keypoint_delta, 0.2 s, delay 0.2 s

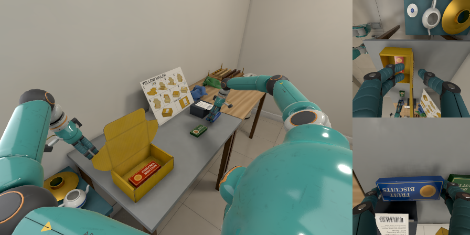R 262 623 1007, -16 98 13, -56 2 -83, 124, tips 0 -74 146, 12 67 147, -12 67 147. L -302 443 468, 22 94 26, -77 0 64, 27, tips 0 23 145, 12 -22 147, -12 -22 146. Base. Camera 679, 1 54 84, 100 -2 0

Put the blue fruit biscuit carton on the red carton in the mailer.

R477432462492502486509500510t500519505i500485503m500487503 L500500500t500500500i500500500m500500500 B500500500
